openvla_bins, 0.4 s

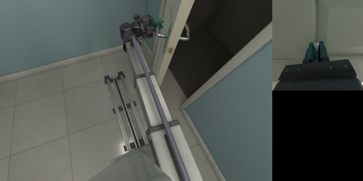R 125 -353 606, 94 -31 14, -8 -60 -79, 16. Base. Camera 1405, 0 -44 -90

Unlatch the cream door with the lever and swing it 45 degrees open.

79 113 134 134 138 145 0 128 128 128
